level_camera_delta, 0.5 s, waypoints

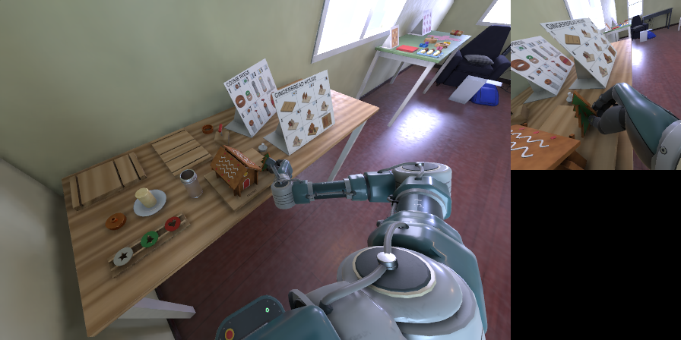R 64 535 489, -49 58 65, 76 -8 64, 1, tips 15 39 124, 20 55 125, 3 54 124, -10 40 66, -21 39 59. Base. Head -26 49. Camera 598, 0 75 66, 100 0 0

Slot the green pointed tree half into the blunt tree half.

R499502502496500497499t501520492i500490496m501493497r500500500l500500500 B500500500
